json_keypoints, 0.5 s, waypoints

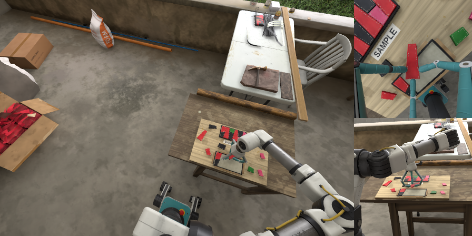R 525 -210 26, -2 1 -100, -96 -26 2, 31, tips 0 -22 167, 19 11 167, -18 10 167. Base. Camera 183 17 1025, 43 18 -89, 39 -92 -1
{"arm": {"points": [528.1, -210.7, 146.4, 549.7, -203.4, 25.9, 500.9, -216.6, 27.0], "thumb": [0.0, -21.9, 166.7], "index": [19.0, 11.3, 167.0], "middle": [-18.2, 10.5, 166.8]}, "base": [0.0, 0.0, 0.000]}

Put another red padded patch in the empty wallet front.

{"arm": {"points": [472.7, -177.8, 133.3, 475.5, -162.6, 13.0, 456.5, -192.3, 14.0], "thumb": [0.0, -16.8, 164.4], "index": [11.8, 7.2, 162.8], "middle": [-12.2, 7.8, 164.3]}, "base": [0.1, -0.2, 0.000]}
